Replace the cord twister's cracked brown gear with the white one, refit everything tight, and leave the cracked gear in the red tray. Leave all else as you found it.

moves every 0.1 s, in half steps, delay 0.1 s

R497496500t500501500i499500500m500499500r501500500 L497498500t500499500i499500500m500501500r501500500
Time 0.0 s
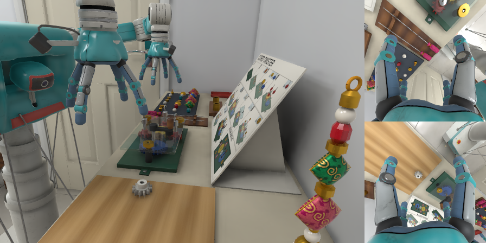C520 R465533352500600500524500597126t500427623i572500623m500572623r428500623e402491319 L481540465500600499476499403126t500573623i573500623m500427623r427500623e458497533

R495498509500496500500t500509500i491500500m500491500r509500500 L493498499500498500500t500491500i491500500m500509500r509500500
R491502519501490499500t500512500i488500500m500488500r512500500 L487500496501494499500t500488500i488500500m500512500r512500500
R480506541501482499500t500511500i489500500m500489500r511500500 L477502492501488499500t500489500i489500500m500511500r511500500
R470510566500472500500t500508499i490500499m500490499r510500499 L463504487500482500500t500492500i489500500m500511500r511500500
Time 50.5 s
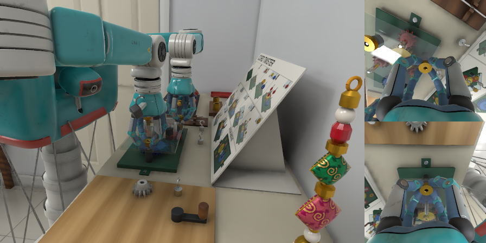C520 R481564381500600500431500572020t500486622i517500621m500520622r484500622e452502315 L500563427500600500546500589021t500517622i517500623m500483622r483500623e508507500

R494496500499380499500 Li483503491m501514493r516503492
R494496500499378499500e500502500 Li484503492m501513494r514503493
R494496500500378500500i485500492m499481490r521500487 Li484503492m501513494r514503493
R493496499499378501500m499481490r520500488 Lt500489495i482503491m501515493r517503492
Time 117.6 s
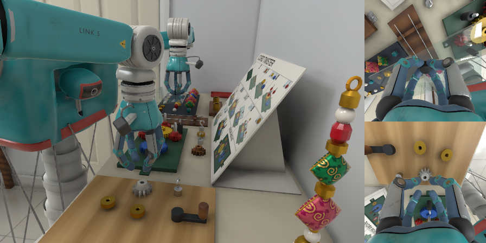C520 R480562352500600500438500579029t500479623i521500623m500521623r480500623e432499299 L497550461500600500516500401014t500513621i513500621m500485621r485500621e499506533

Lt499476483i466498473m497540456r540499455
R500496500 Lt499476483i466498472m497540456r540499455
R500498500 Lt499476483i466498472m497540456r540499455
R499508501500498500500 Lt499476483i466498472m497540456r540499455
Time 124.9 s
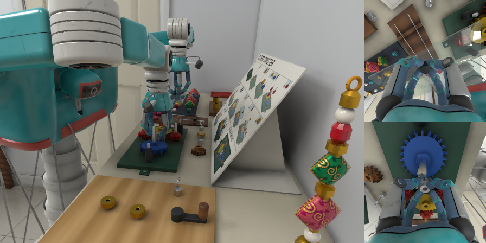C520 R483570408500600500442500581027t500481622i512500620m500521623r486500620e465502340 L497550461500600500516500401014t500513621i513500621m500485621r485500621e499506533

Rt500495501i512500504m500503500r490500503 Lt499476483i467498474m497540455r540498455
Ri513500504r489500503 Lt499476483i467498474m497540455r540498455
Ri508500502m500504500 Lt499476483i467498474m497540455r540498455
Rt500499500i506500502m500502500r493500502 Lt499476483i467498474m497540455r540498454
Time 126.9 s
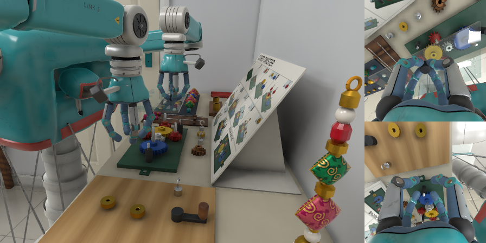C520 R472552362500600501459500591035t500476623i524500624m500524623r476500624e435492303 L494546421500600501517501401014t500513621i513500621m500486621r485500621e507503494

R472510402500512500500 L491498420t498476483i468498474m497540455r540498455
R480520425499510499500 L493512435t498476483i468498474m497540455r540498455
R486532448 L493522452t498476483i468498474m497540455r540499454
R492536473499502501500 L497528475t498476483i468498474m497540455r540499454
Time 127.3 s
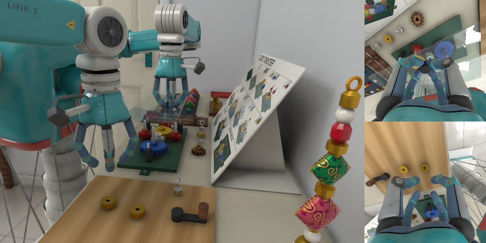C520 R467556343500600500466500594035t500476623i524500624m500524623r476500624e416494293 L493548405500600501517501401014t500513621i513500621m500486621r485500621e505503477

R497532492 L500528492t498476483i468498474m497540455r540499454
R499520501 L499516499t498476483i468498475m497540455r540499455
L497502500t498476483i468498475m497540455r540499455
Lt498476483i468498474m497540455r540499454
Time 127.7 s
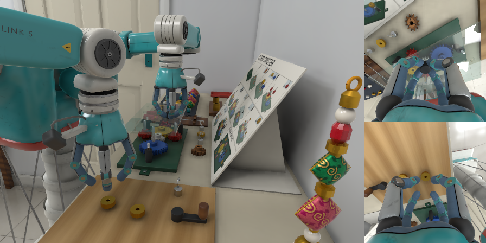C520 R467563340499600500467500594035t500476623i524500624m500524623r476500624e414497292 L493553402500600500517500401014t500513621i513500621m500486621r485500621e504506474

Lt498476483i468498474m497540455r540499454
Lt498476483i468498474m497540455r540499454
Lt498476483i468498475m497540455r540499455
R499504501 L499500501t498476483i468498475m497540455r540499455
R497518500 L499508501t498476483i468498474m497540455r540499454
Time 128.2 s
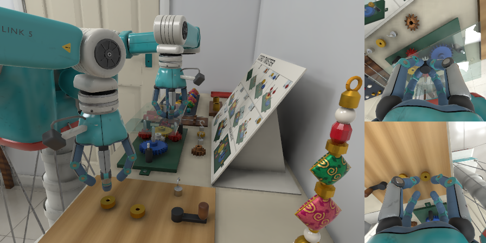C520 R467563340500600500467500594035t500476623i524500624m500524623r476500624e415497292 L493553402500600500517500401014t500513621i513500621m500486621r485500621e504506474

R494534500 L499514499499500501500t498476483i468498475m497540455r540499454
R496548502 L499518499t498476483i468498474m497540455r540499454
R499548501 L497522500t498476483i468498475m497540455r540499455
R500534500 L499522501t498476483i468498475m497540455r540499455
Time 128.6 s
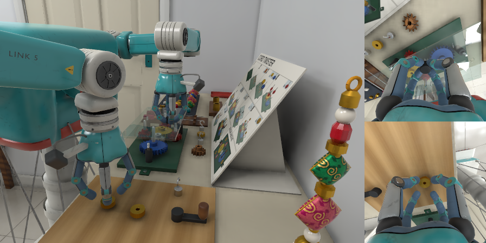C520 R466571341499600500467500594035t500476623i524500624m500524623r476500624e416500291 L493557402500600500517500401014t500513621i513500621m500485621r485500621e504508474

R499516499t500505500i494500500m500495500r506500500 L499520501t498476483i468498475m497540455r540499455
R497506500 L499518501t498476483i468498475m497540455r540499455
Rt500505500i494500500m500495500r506500500 L499514501t498476483i468498475m496539457r540499455
Rt500505500i495500499m500495500r506500499 L500506500t498476483i468498475m496539457r540498456
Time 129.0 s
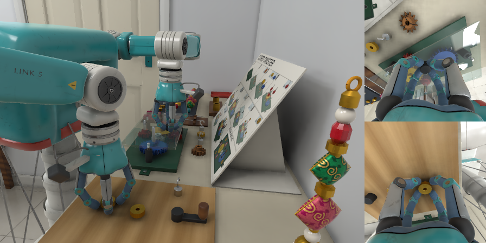C520 R466575340500600500467500594027t500480623i520500624m500521623r480500624e417503291 L493562402500600500517500401014t500513621i513500621m500486621r485500621e505511474

Rt500503500i498500499m500497500r502500499 L500502500t498476483i468498475m496539457r540499456
Rt500510494i483500491m500484492r517500491 L499498501t498476483i468498475m496539457r540498456
Rt500520487i469500479m500471480r531500479 L499498501t498476483i468498475m496539457r540499456
Rt500523484i466500475m500468476r534500475 L497496500t498476483i468498475m496540457r540499456
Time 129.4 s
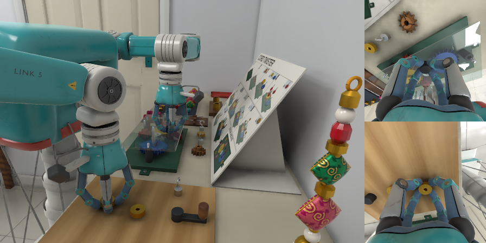C520 R466575340500600500467500594021t500483622i517500623m500517623r483500623e417503291 L493563402500600500517500401014t500513621i513500621m500486621r485500621e505512475

L496498499t498476483i468498475m496539457r540499456
Rt500524484i465500473m500467475r535500473 L499498499t498476483i468498475m496539457r540499455
Rt500524483i465500471m500466473r536500471 L500500497t498476483i468498475m496539458r540499455
Ri464500471 L500502500t498476483i468498475m496539457r540499456
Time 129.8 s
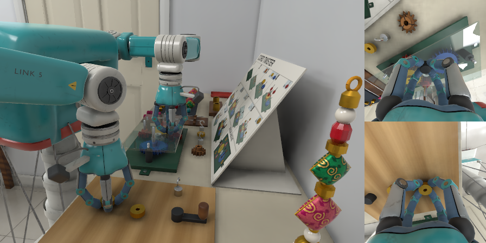C520 R466575340500600500467500594019t500484622i516500622m500517622r484500622e417503291 L493564402500600500517500401014t500513621i513500621m500486621r485500621e505512474

L499502501t498476483i468498475m496539458r539499456
Rt500525483m500465472r537500470 Lt498476483i468498475m496539458r539499457
Lt498476483i468498475m496539458r539499457
Lt498476483i468498475m496539458r539499457
Lt498476483i468498475m496539458r539499457
L497492500t498476483i468498475m496539458r539499457
L497482500t498476483i468498475m496539458r539499457
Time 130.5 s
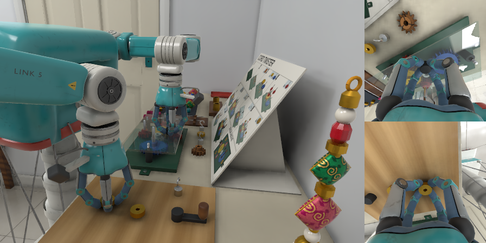C520 R466575340500600500467500594019t500484621i516500622m500517622r484500622e417503291 L493565402500600500517500401014t500513621i513500621m500486621r485500621e505513474

L500470500t498476483i468498475m496539458r539499457
L500466500t498476483i468498475m496539458r539499456
L499466501t498476483i468498475m496539458r539499457
L499466501t498476483i468498475m496539458r539499457
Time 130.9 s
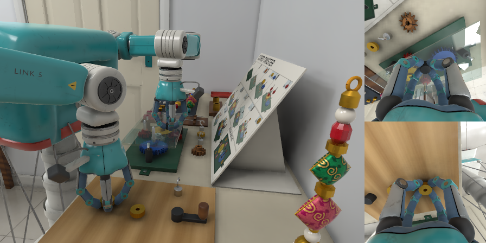C520 R466575340500600500467500594019t500484621i516500622m500517622r484500622e417503291 L493560402500600500517500401014t500513621i513500621m500486621r485500621e504510474

L499466501t498476483i468498475m496539458r539499457
L497466500t498476482i468498474m496539458r539499456
L497472500t498476482i468498474m496539458r539499456
L497484500t498476483i468498475m496539458r539499457
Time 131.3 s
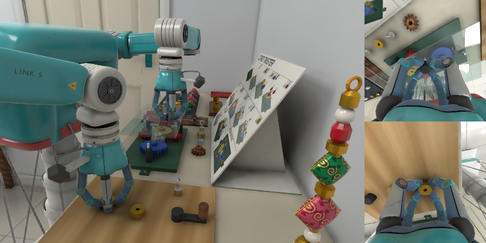C520 R466575340500600500467500594019t500484621i516500622m500517622r484500622e417503291 L493554402500600500517500401014t500513621i513500621m500486621r485500621e504507474

Lt498476483i468498475m496539458r539499457
Lt498476483i468498475m496539458r539499457
Lt498476483i468498475m496539459r539499457
L499500501t498476483i468498475m496539459r539499457
L499510501t498476483i468498475m496539459r539499457
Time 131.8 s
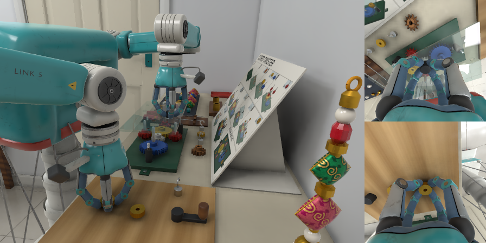C520 R466575340500600500467500594019t500484621i516500622m500517622r484500622e417503291 L493552402500600500517500401014t500513621i513500621m500486621r485500621e504506474

L497518503t498476482i468498474m496539458r539499456
L496522502t498476482i468498474m496539458r539499456
L497524500t498476483i468498475m496539459r539499457
L497524500t498476483i468498475m496539459r539499457
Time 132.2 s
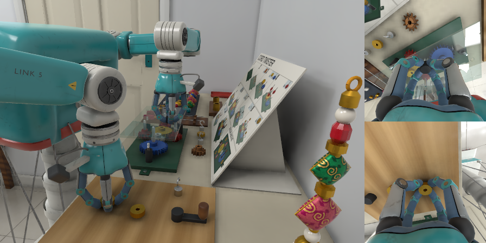C520 R466575340500600500467500594019t500484621i516500622m500517622r484500622e417503291 L492557403500600500517500401014t500513621i513500621m500486621r485500621e504508474

L499522501t498476483i468498475m496539459r539499457
L499520501t498476483i468498475m496539459r539499457
L499516501t498476482i468498474m496539458r539499456
L499508501t498476482i468498474m496539458r539499456
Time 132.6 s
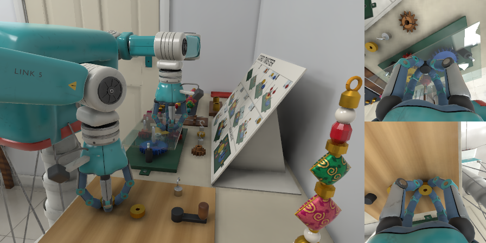C520 R466575340500600500467500594019t500484621i516500622m500517622r484500622e417503291 L492563403500600500517500401014t500513621i513500621m500486621r485500621e505511475

L496502502t498476483i468498475m496539459r539499457
L496498499t498476483i468498475m496539459r539499457
L499498499t498476483i468498475m496539459r539499457
L501496499t498475482i468498475m496539458r539499457
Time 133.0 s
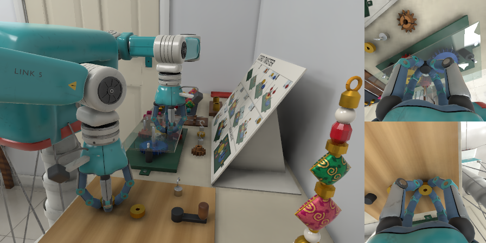C520 R466575340500600500467500594019t500484621i516500622m500517622r484500622e417503291 L492564402500600500517500401014t500513621i513500621m500486621r485500621e505512475

L501496501t498475483i468498475m496539459r539499457
L500498503t498475483i468498475m496539459r539499457
L500500503t498475483i468498475m496539459r539499457
L499502501t498475482i468498475m496539458r539499457
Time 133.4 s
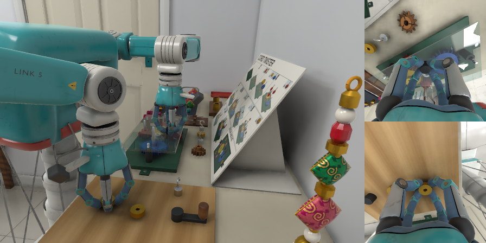C520 R466575340500600500467500594019t500484621i516500622m500517622r484500622e417503291 L493565403500600500517500401014t500513621i513500621m500486621r485500621e505512475

L497502500t498475482i468498475m496539458r539499457
Lt498475482i468498475m496539459r539499457
Lt498475482i468498474m496539459r540499456
Lt498475482i468498475m496539459r539499457
Lt498475482i468498475m496539459r539499457
Lt498475482i468498475m496539459r539499457
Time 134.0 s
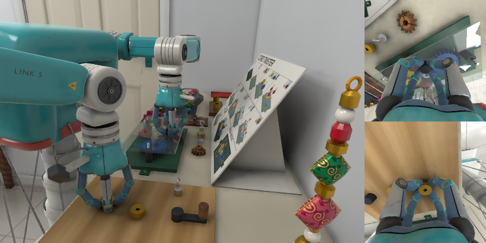C520 R466575340500600500467500594019t500484621i516500622m500517622r484500622e417503291 L493565403499600499517500401014t500513621i513500621m500486621r485500621e505513475

Lt498475482i468498475m496539459r539499457
Rt500521487i468500477m500469477r533500476 L497498500501500499500t499485491i480499488m498527480r528499479
Rt500519489i471500480m500472480r530500479 Lt500499499i498500499m500503499r503500499
Rt500517490i473500483m500474483r528500482 Lt500501500i501500500m500499500r499500500
Rt500516491i475500484m500476484r526500483 L499498501t500503500i502500500m500498500r498500500
Rt500515492i476500486m500477486r525500485 Lt500503500i503500500m500498500r498500500
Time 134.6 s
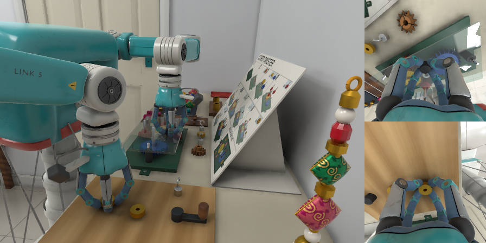C520 R466575340500600500467500594019t500484622i516500622m500517622r484500622e417503291 L492565403500600500517500401019t500515622i515500622m500483622r483500621e505513474

Ri477500487m500478487r524500486 Lt500508500i508500500m500494500r493500500
Rt500514492m500479487r523500486 Lt500510501i511500501m500491501r491500501
Ri478500488m500479488 Lt500511501r491500501
Rt500514493r522500487 Lt500509502r494500502
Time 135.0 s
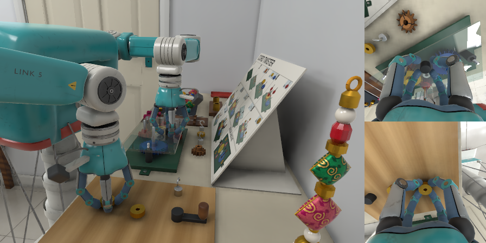C520 R466575340500600500467500594020t500484622i516500623m500517622r483500622e417503291 L492565403500600500517500401032t500523622i522500622m500477622r477500622e505513474

Rt500513493m500480488 Lt500507502i505500502m500496502r495500502
Lt500501500i499500500m500501500r500500501
Rm500480489 Lt500493498i490500497m500510497r509500497
R499492501 Lt500486495i481500492m500519492r518500492
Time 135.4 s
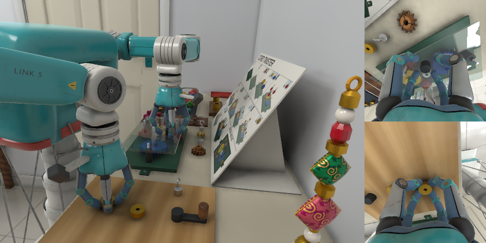C520 R466575340500600500467500594020t500483622i517500623m500517622r483500623e417503291 L492565403500600500517500401041t500529623i526500623m500474623r474500623e505513474

R500480503500494500500 Lt500484494i479500490m500520490r521500490
R500468511500484500500 Lt500504502i508500503m500492503r493500503
R499458527501470499500e513480510 Lt500510504i514500505m500486505r488500505
R501454548500454497500e529476516 L499490499t500512504i516500505m500484505r486500505
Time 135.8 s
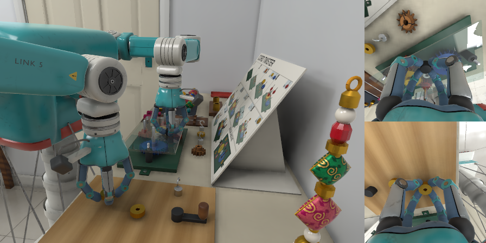C520 R466571342500600500459500591020t500483622i517500623m500517622r483500623e417502292 L493565403500600500517500401024t500520620i517500620m500482620r482500620e505513474

R504458571500440500500 L499482501t500506502i508500502m500492502r492500502
R506466589500426500500 L499468501500496500500t500501501i502500501m500498501r497500501
R508472604500416500500 L500450500500488500500i498500500m500502500r501500500
R507476614500410500500 L504446507500468500500
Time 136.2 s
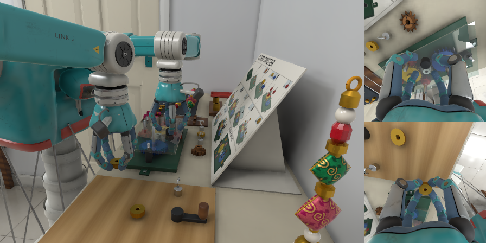C520 R468563358500600500421500561020t500483622i517500623m500517622r483500623e427498297 L492561403500600500519500402042t500527623i528500624m500472624r472500624e505511474

R507480617500404500500 L516454518499436499500t500499500
R508480619500400500500e592498583 L529466533499410499500
R507480620500398500500e586492593 L546478550500396500500
R507480620501400499500i479500488r521500488 L557490562500390500500
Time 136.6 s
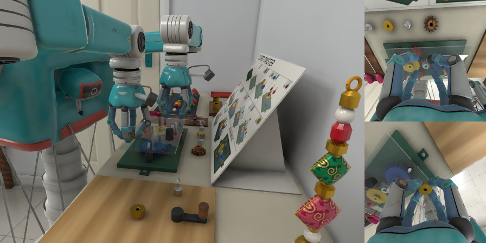C520 R470559384500600499400500492020t500483622i517500623m500517622r484500622e448498313 L498552408500600500566499424040t500526623i527500624m500473624r473500624e505505479

R508480619501404499500 L564502569500388500500
R507480617500408500500 L562508568500388500500
R507480617500416500500 L557516562500388500500
R505486610501426499500 L544526550500394500500
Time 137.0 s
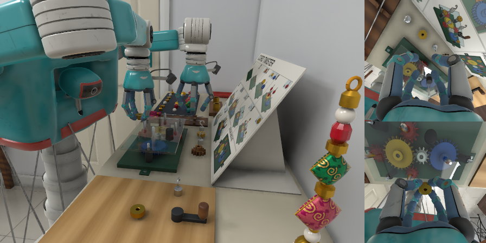C520 R471555410500600499430499429020t500483622i517500623m500517622r483500623e463498336 L511553422500600500600500498040t500526623i527500624m500473624r473500624e508505493

R506494597503438500500e523504591 L530536535500400500500
R504510573500452500500e514504575 L517538519500422500500
R501526548500468500500 L506534508501458499500
R501532525501484499500 L500524500501486499500
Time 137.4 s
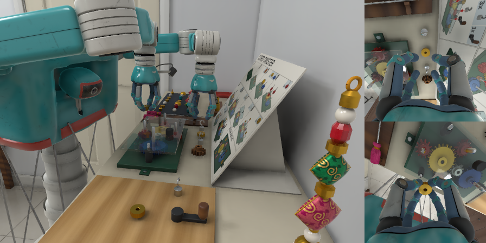C520 R473556429500600499466499406020t500483622i517500623m500517622r483500623e469499356 L518561429500600500581500559040t500526623i527500624m500473624r473500624e508508501

R500528508501494499500 L497510497500496500500
R499524501
R497518500
R497512500
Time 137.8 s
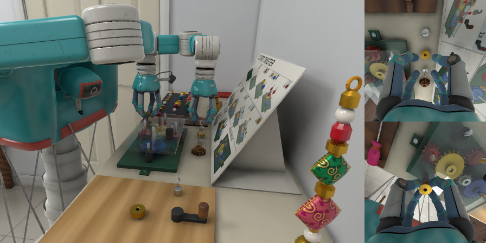C520 R473563431500600500470500405020t500483622i517500623m500517622r484500623e470503359 L517564429500600500578500562040t500526623i527500624m500473624r473500624e508509501

hold
R497500500
hold
hold
R497498500500542500500i478499487m500481489r521499488
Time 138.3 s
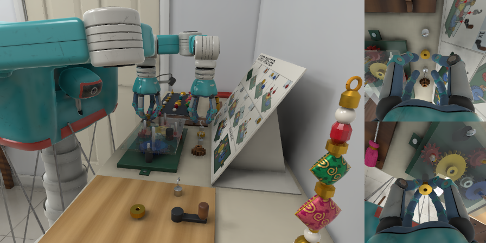C520 R473564431500600500470500405020t500483622i517500623m500517622r484500622e470504359 L517564429500600500579500562040t500526623i527500624m500473624r473500624e508509501

R497500500500584500500
R497500500500604500500
R497500500500614500500i479499488r521499488e500488503
R497500500500620500500
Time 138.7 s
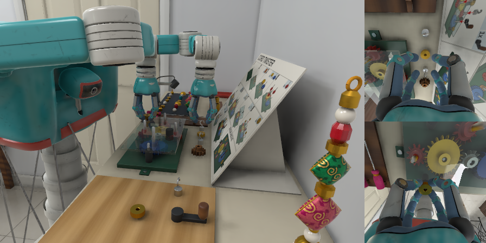C520 R473564431500600500420500440020t500483622i517500623m500517622r484500622e470504359 L517564429500600500579500562040t500526623i527500624m500473624r473500624e508509501

R497500500500620500500
R497500500501620501500i479499488r521499488e499490504
R497500500500618500500i478499487r521499488
R499500501499618501500i479499487r521499488
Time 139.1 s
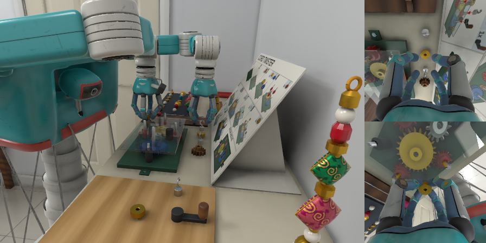C520 R473564431500600500403500524020t500483622i516500623m500517622r483500623e469501359 L518563429500600500579500562040t500526623i527500624m500473624r473500624e508510501

R499500501499620501500i479499488r521499488e497484506
R499500501500620500500i479499488r521499488
R497500500500620500500i479499488r521499488
R497500500500620500500i479499488r521499488
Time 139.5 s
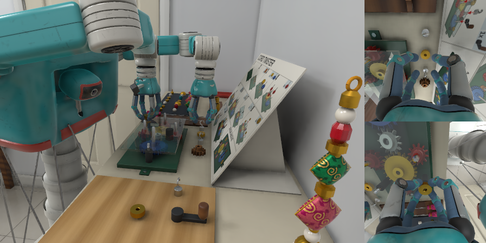C520 R473564431500600500458500591020t500483622i516500622m500517622r483500623e469497360 L517564429500600500579500562040t500526623i527500624m500473624r473500624e508510501

R499500501500620500500i479499488r521498488e497484506
R499500501500620500500i479498488r521498488
R499500501500620500500i479498488r521498488e496480507
R499500501500618500500i479498488r521498488
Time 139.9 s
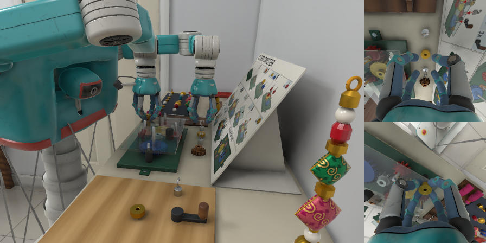C520 R473564431500600500545500589020t500483622i516500622m500517622r483500623e468494361 L517564429500600500579500562040t500526623i527500624m500473624r473500624e508509501

R499500501500618500500i479498488r521498488
R499500501500620500500i479498488r521498488e493476507
R499500501500620500500i479498488r521498488
R497500500500618500500i479498488r521498488
